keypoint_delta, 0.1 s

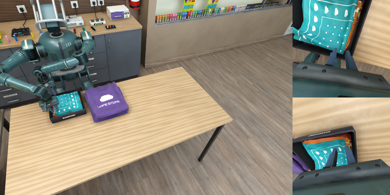R -602 1017 825, 6 99 15, -90 11 -42, 26. L -667 997 965, 14 99 -5, -90 11 -42, 26. Base. Camera 1102, 4 72 70, 100 -6 0

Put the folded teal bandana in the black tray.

R500483500502500501493500497 L503479502493499495501500499 B500500500
